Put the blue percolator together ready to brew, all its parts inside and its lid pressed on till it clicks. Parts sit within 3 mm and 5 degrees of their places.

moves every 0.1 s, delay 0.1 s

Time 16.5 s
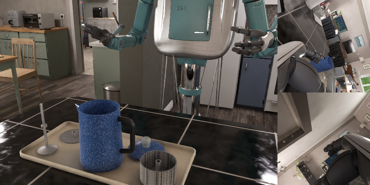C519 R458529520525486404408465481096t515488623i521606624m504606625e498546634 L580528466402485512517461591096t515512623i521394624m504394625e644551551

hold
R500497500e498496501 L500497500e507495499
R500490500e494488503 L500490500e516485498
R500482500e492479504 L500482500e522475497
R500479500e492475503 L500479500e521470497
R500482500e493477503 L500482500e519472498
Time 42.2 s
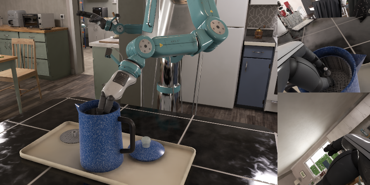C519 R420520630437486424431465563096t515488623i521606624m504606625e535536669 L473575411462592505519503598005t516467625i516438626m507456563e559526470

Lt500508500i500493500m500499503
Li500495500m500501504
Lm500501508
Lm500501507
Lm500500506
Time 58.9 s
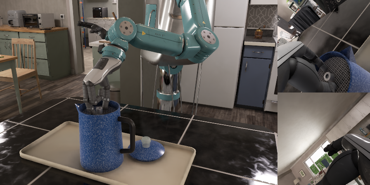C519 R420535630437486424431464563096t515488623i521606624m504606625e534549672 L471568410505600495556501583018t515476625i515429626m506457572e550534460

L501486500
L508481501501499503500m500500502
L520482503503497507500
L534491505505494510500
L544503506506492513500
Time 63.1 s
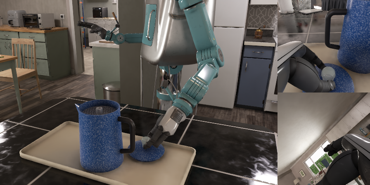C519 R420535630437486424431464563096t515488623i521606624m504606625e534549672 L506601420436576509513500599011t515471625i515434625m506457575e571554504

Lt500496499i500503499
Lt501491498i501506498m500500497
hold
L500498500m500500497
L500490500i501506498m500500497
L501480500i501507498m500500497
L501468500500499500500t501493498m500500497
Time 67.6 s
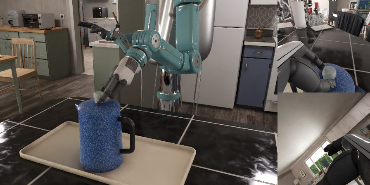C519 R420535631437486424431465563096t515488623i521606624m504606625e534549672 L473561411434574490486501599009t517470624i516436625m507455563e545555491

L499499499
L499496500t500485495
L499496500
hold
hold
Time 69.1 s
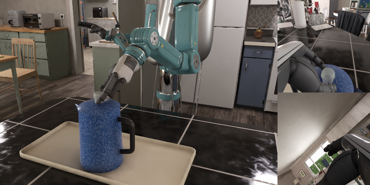C519 R420535630437486424431465563096t515488623i521606624m504606625e534549672 L473560410435575490486501599025t515481624i515425625m507456567e544555490

Lm500500506
Lt500501500
L501499500
L506493501
L511485502
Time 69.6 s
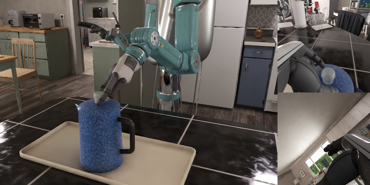C519 R420535630437486424431464563096t515488623i521606624m504606625e534549672 L473560410435575490486500599034t515487624i515420625m507456574e544555490

L515477504e511497494
L518473505
L520470509
L520469513
L519469517
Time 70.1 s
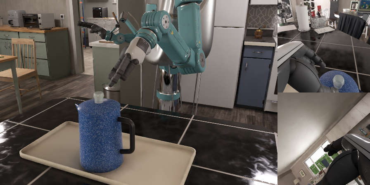C519 R420535630437486423431464563096t515488623i521606624m504606625e534549672 L482547414435575490485501599034t515487624i515420625m507456574e549554488

L517471518
L513478516
L508486511
L504493505
hold
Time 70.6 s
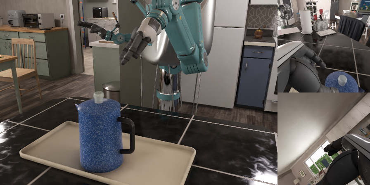C519 R420535630437486424431464563096t515488623i521606624m504606625e534549672 L489535421435575490486501599034t515487624i515420625m507456574e552553487

hold
L500500500
hold
hold
hold
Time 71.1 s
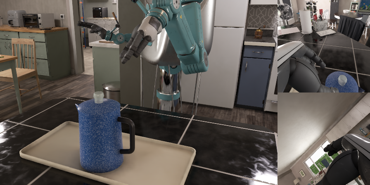C519 R420535630437486424431464563096t515488623i521606624m504606625e534549672 L489535421435575490486500599034t515487624i515420625m507456574e552553486

hold
hold
hold
hold
hold
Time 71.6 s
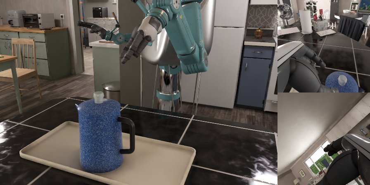C519 R420535630437486424431464563096t515488623i521606624m504606625e534549672 L489535421435575490486500599034t515487624i515420625m507456574e552553486

done
